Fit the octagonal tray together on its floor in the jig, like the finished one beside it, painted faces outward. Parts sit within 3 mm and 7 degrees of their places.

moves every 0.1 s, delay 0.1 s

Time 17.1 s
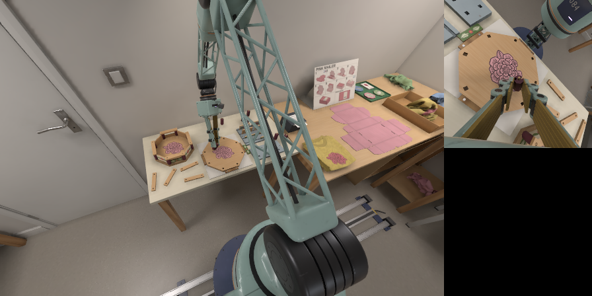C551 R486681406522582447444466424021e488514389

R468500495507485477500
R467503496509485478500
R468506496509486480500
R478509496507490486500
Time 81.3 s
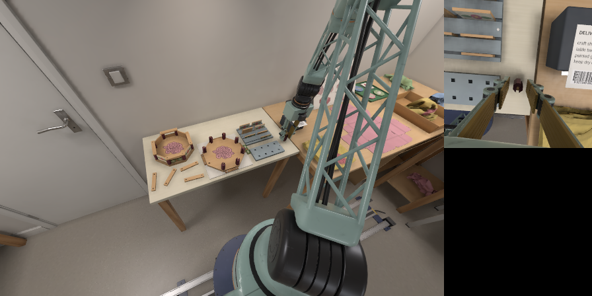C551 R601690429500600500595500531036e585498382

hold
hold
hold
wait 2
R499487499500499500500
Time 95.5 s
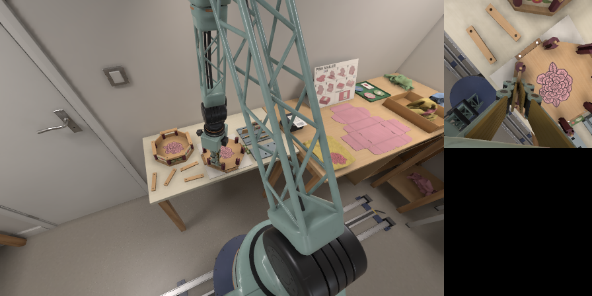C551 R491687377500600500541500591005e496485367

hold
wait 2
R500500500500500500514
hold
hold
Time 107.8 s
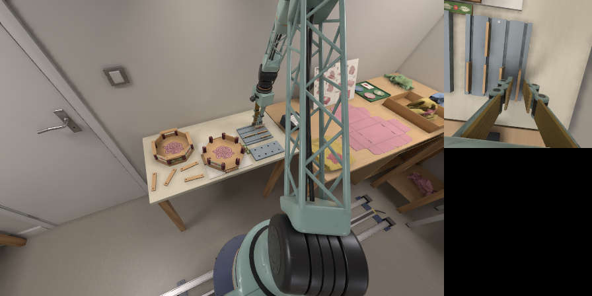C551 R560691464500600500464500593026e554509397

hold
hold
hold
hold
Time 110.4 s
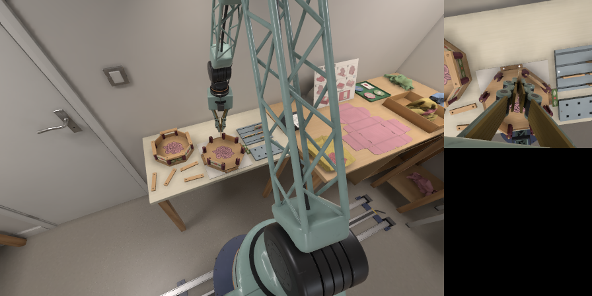C551 R492668422501600501600499496005e509480367

R458504474499529502500
R466511478499523502500
R477516485499516502500
R489518493499509501500
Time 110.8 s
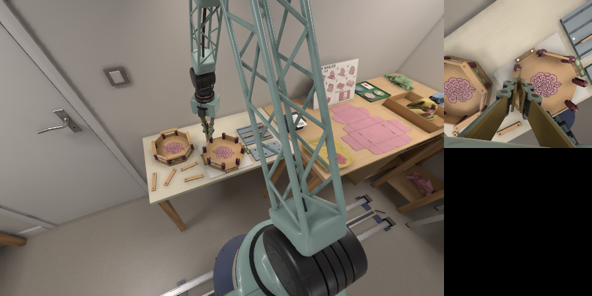C551 R478672412501600501592499461005e499481364

R497513499499504501500
R500507501
hold
hold
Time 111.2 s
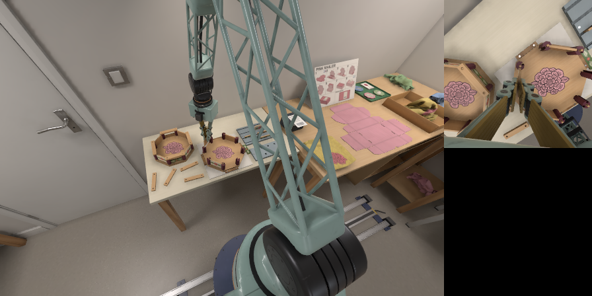C551 R477675412500600500591500460005e498483366

R500501499
R500503499
R500504499
R500503500
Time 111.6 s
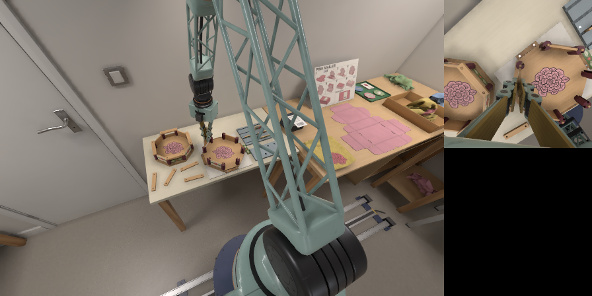C551 R477676412500600500591500460005e497484367

R500503500
R500503500
R500503500
hold
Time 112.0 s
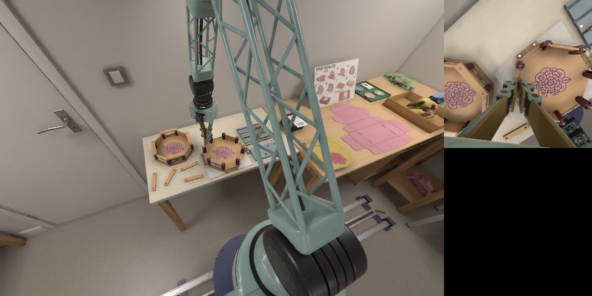C551 R477677412500600500591500460005e497485367

hold
R500507500
R500513500
R499518501
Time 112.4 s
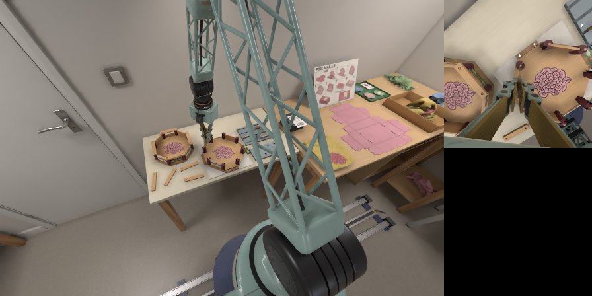C551 R477680412500600500592500460005e496487369

R500517500
R500515500
R500512500
R500507500
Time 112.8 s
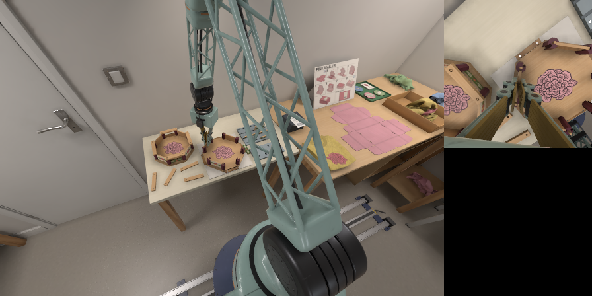C551 R477686412500600500592500460005e494491373

R500505500
hold
R500501500
hold
hold
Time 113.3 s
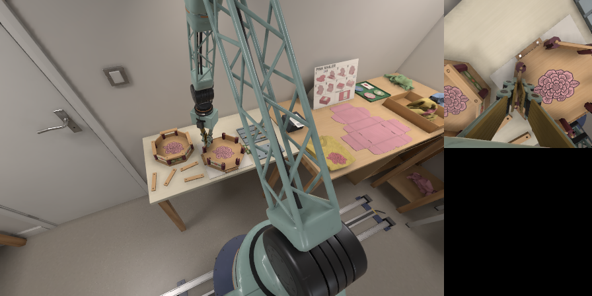C551 R477687412500600500592500460005e494492374

R500501500500500500514
hold
hold
hold
hold
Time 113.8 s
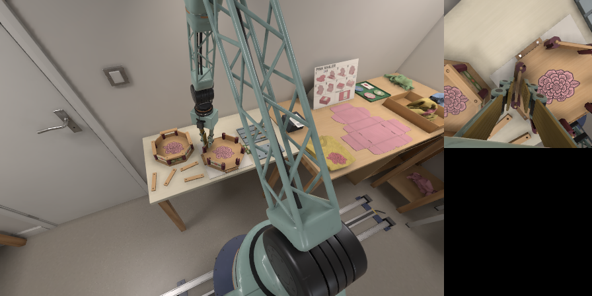C551 R477687412500600500592500460020e494492374

hold
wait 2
R501485500
R504470501500501500500
R518463506500505500500
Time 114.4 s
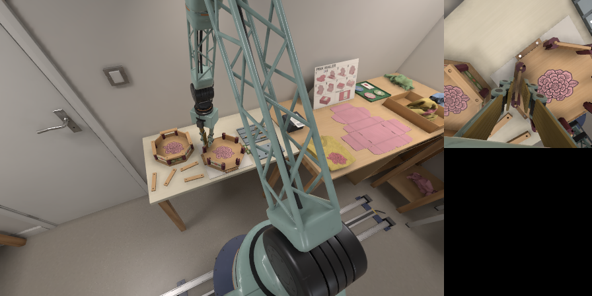C551 R478679412500600501591500459020e496488371

R533471512500509500503
R547483516499513500500
R552492517499515500504
R553500519499517500500
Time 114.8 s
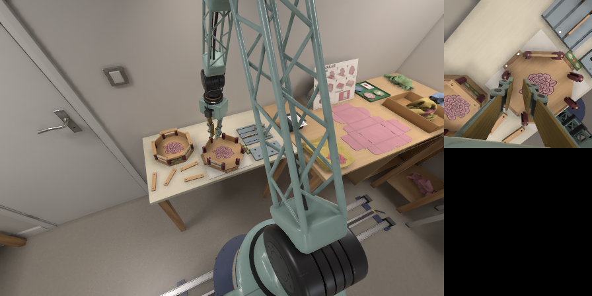C551 R494673418499600500583501445025e510482369

R553503519500518499500
R553503519501519498500
R554504519501519498500
R554504519500519498500
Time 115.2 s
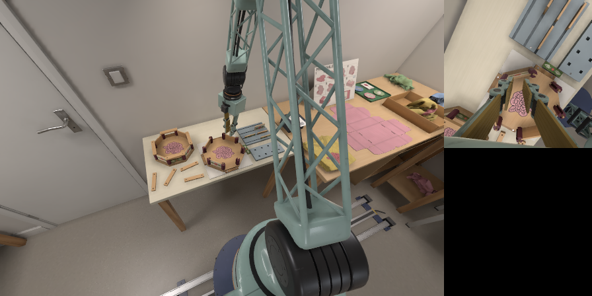C551 R516674425499600500566501425025e526483374

R553506519500518499500
R551510518500517498500
R548513516501515498500
R539518513501512498500
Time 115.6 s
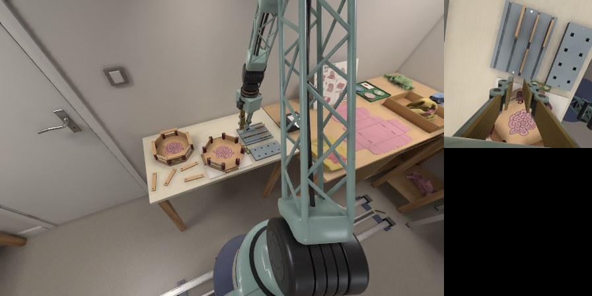C551 R539678433498600499544500410025e540487380

R529523510501509498500
R516523506501507498500
R508520503501504498500
R502511501
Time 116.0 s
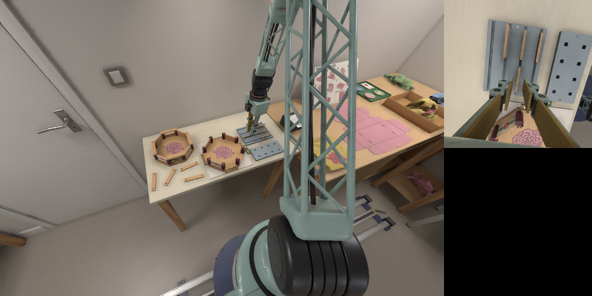C551 R545686435499600499536500407025e545494386

hold
hold
hold
R499509500
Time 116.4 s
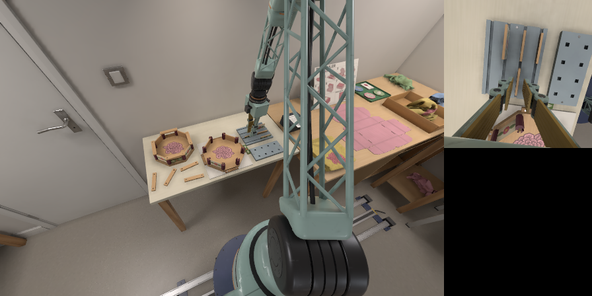C551 R545687435500600500537500407025e545495386

R499515500
R499517501
R500511500
hold
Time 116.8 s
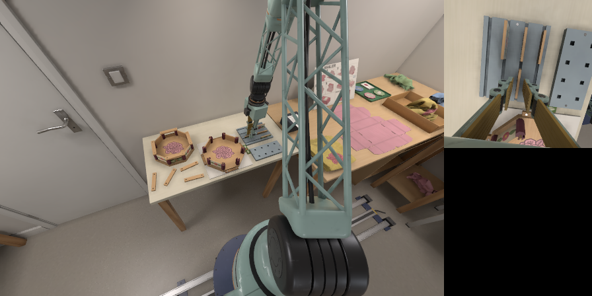C551 R545692436500600500537500407025e545499390

R500503500
hold
R500500500500500500475
hold
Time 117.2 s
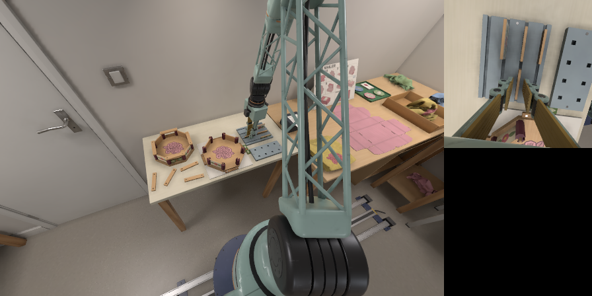C551 R545693435500600500537500407025e545499390

hold
hold
hold
hold
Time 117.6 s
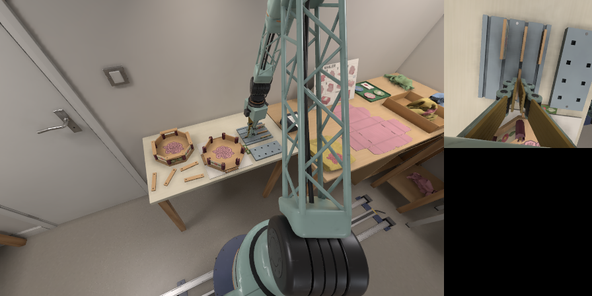C551 R545693435500600500536500407005e545499390

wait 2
R499488499
R497476495
R490468483
R483470472
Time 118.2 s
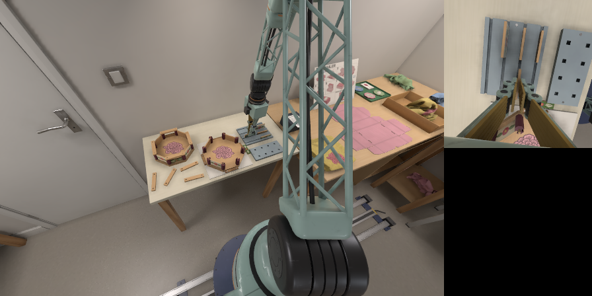C551 R543684431500600501536501407005e543493384

R478475462
R475480456
R473487454
R473489453
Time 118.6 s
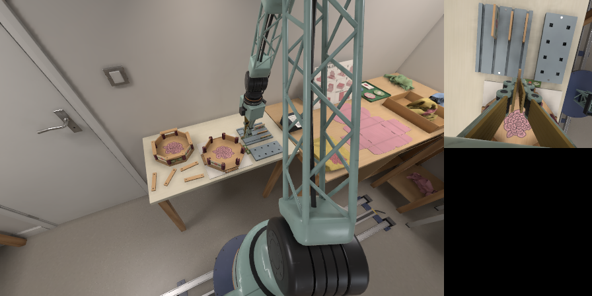C551 R532676414501600502536502407005e536481373

R473490453
R473490453
R473491453
R473492453
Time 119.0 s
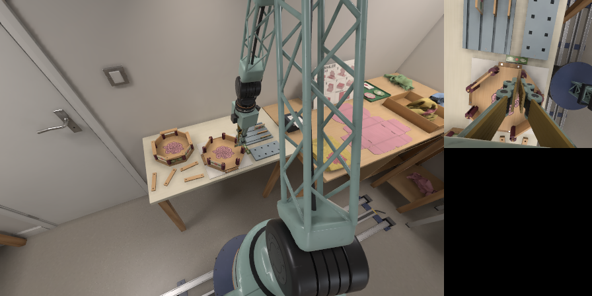C551 R523672397501600502536501407005e527474364

R474495455
R476500459
R481507467
R487514476
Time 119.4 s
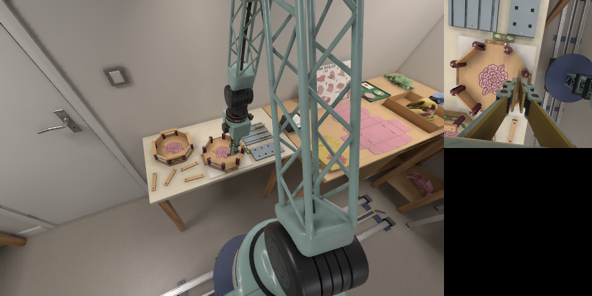C551 R513672380501600502537501407005e518471358

R493517487
R497515495
R500509499
hold
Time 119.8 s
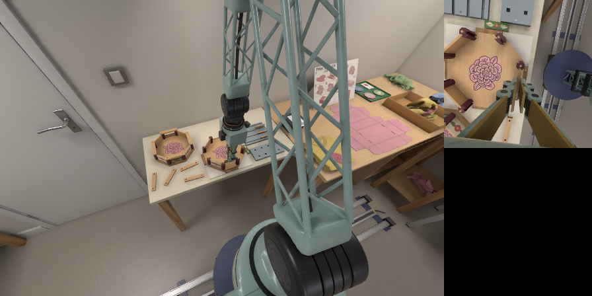C551 R511677377500600500537500407005e515476363

hold
hold
R500501500
hold
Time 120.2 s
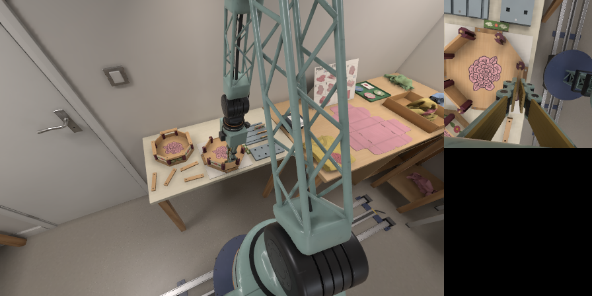C551 R511677377500600500537500407005e515476363

R500502500
R500503500
R500504500
R500504500
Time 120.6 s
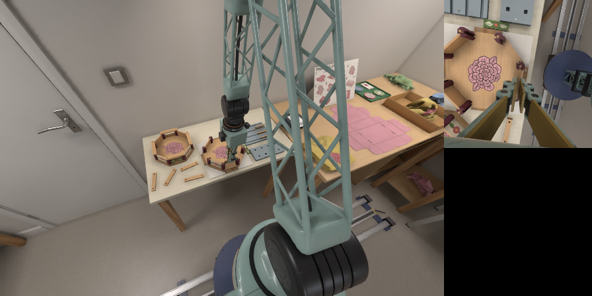C551 R511679377500600500536500407005e514477364

hold
hold
hold
R500507500
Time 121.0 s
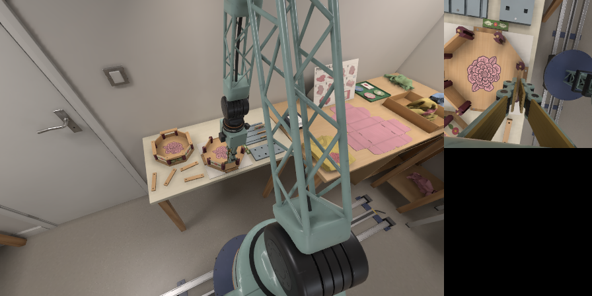C551 R511679377500600500536500407005e514477365

R500514500
R500518501
R500517500
R500514500
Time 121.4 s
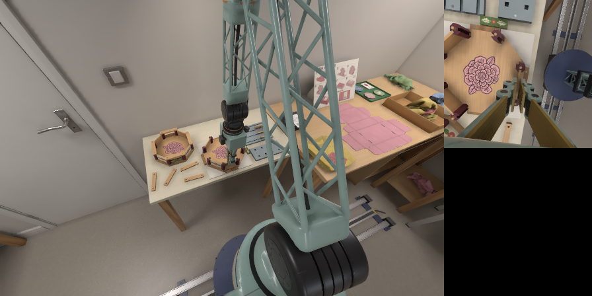C551 R511685377500600500536500407005e513483371

R500512500
R500508500
R499505500
hold
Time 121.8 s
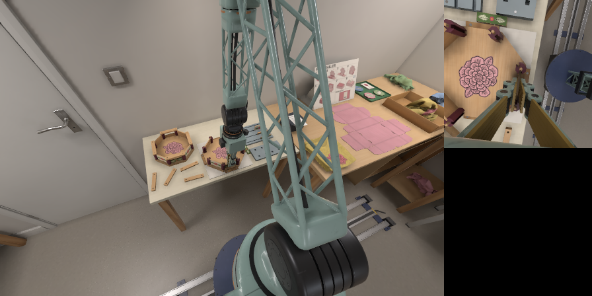C551 R511689377500600500536500407005e511487374

hold
hold
R501500500500501500514
hold
R500500500500500500500
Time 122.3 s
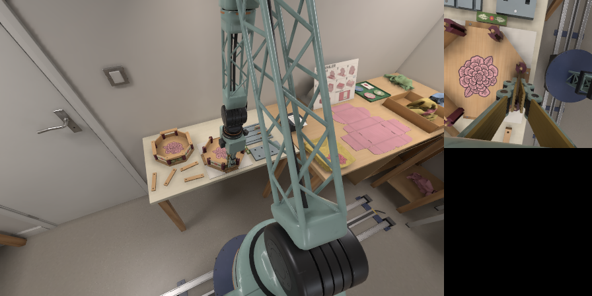C551 R511689377500600500536500407007e512487375

hold
hold
hold
R500484500
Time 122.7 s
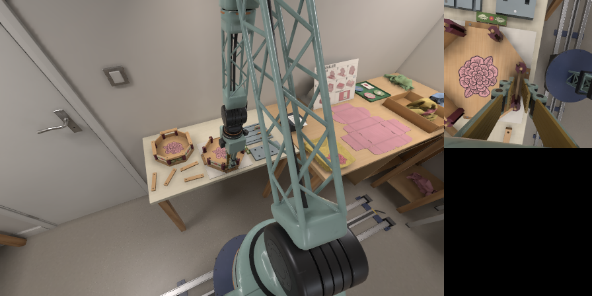C551 R511689377500600500536500407020e511487375

R502468502
R511459512
R522465526
R531477538
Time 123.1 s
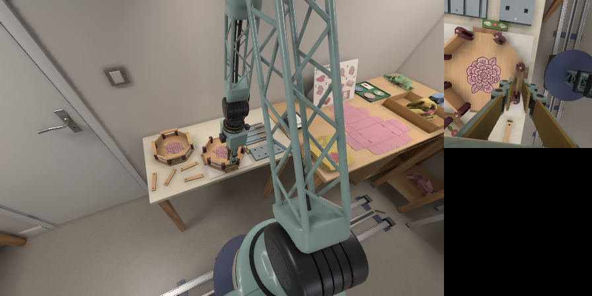C551 R514677380500600501536501407020e520474363

R536488543500500500497
R538499547
R539503547500500499496
R539504546
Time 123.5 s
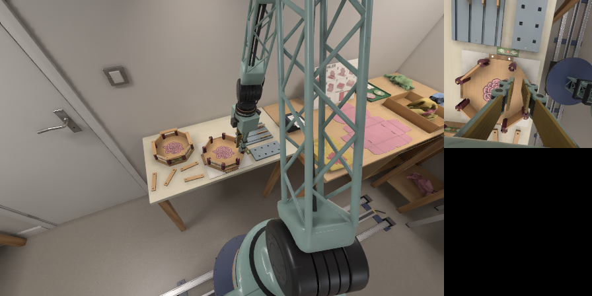C551 R528673397499600499536500407016e534475366

R540504547
R540503546
R539504547
R539505546
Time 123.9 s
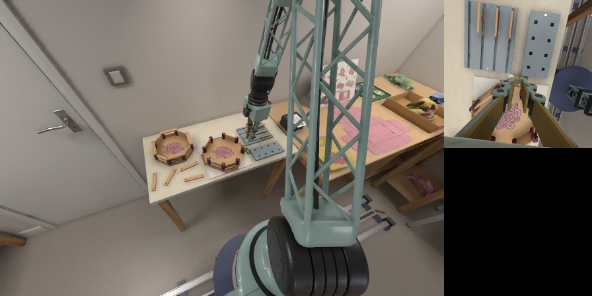C551 R543674416499600498536499407016e546481373

R539505546
R538508545
R536513543
R530519536
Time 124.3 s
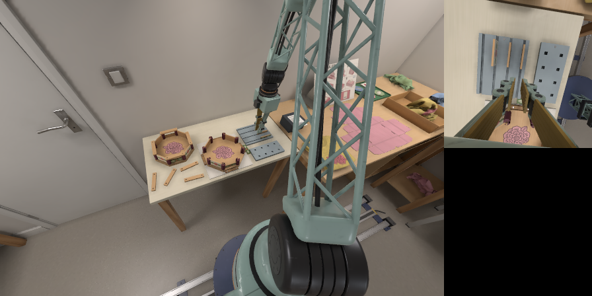C551 R560677436499600498536499407016e556489381

R523524527
R513524516
R507521508
R502513503
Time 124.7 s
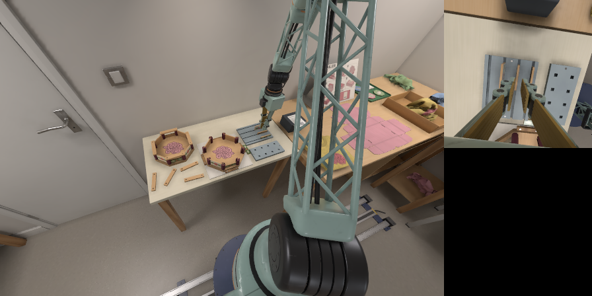C551 R567685444499600498536499407016e560498388

hold
R500501500
hold
R500501500
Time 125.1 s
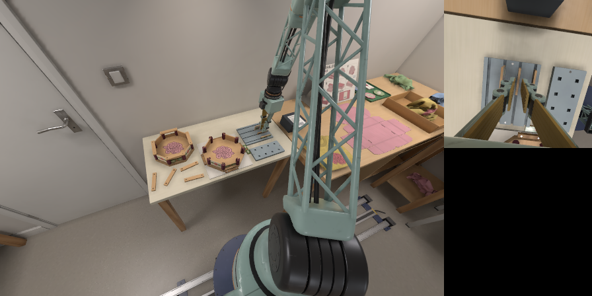C551 R567687444500600500536500407016e560499389

R500507500
R500514500
R500517500
R500512500
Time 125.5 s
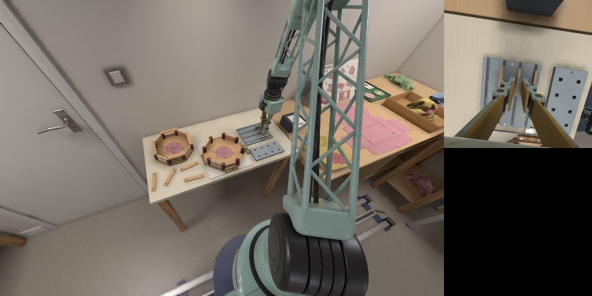C551 R567691444500600500536500407016e560502391

R500505500
hold
R500500500
R500500500500500500484
hold
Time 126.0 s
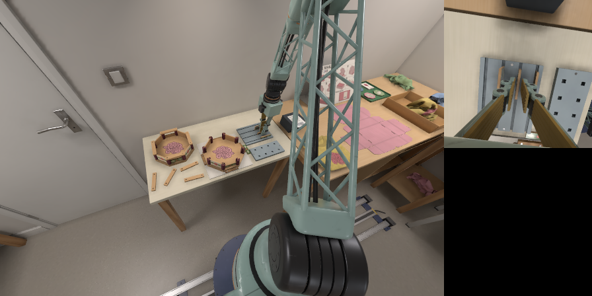C551 R567693444500600500536500407016e560503392

hold
hold
hold
hold
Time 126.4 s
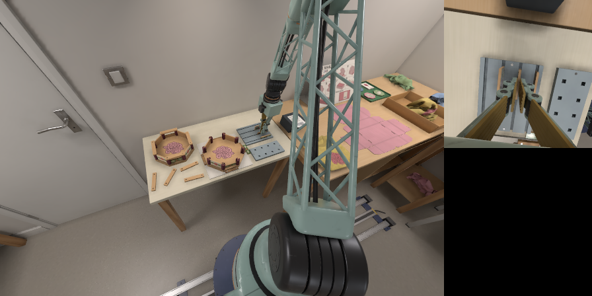C551 R567693444500600500536500407005e560503392

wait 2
R498487500
R493474498
R478466494
R462469491
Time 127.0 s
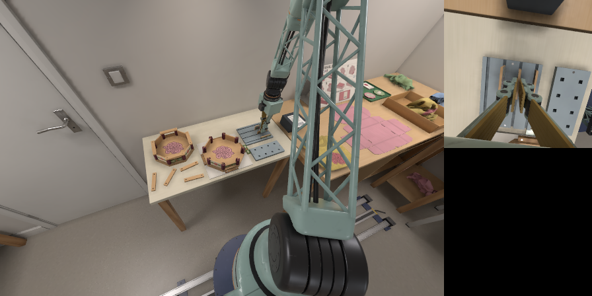C551 R563685443500600501536501407005e557496387

R449476488
R444482486
R443488486499500501500
R443490486
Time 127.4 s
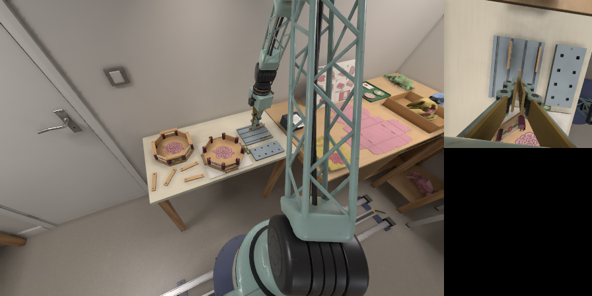C551 R545677439502600501536500407005e541488381

R442490486
R442491486
R442490486
R442491486
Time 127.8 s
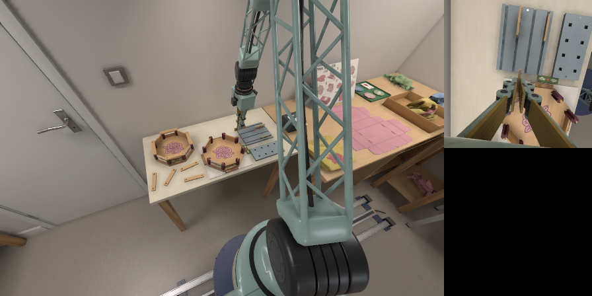C551 R521673433502600501536500407005e526484375

R444494486
R447499487
R455506489
R466513492
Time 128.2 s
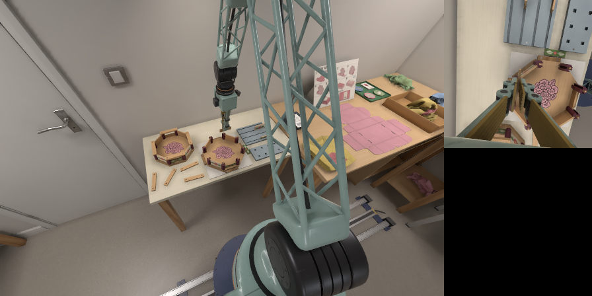C551 R499671428502600501536500407005e512484371

R481517496
R493516498
R499510500
hold
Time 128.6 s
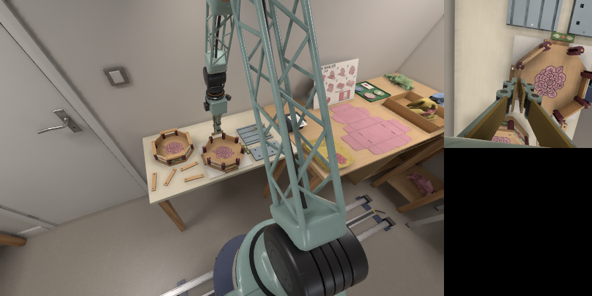C551 R492677426501600500536500407005e508487374

hold
hold
R499502500
R499503499
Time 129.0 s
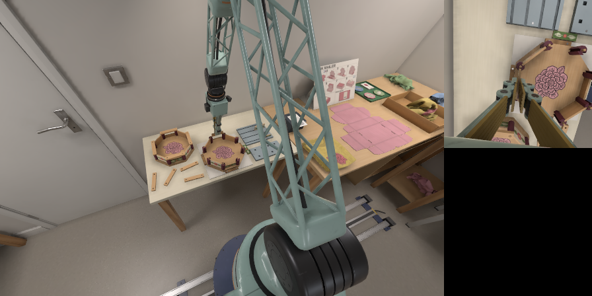C551 R492677426500600500536500407005e508488375

R499504499
R500504500
R500504500
R500503500
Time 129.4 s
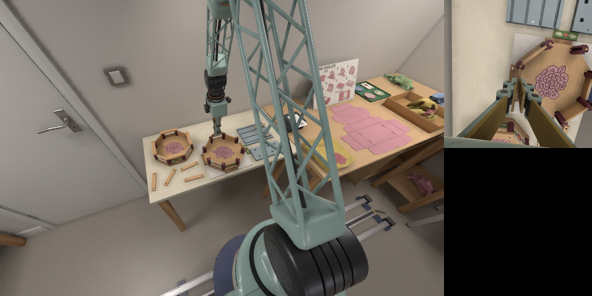C551 R492679426500600500536500407005e508489375

R500501500
hold
hold
R500507500
R500514500
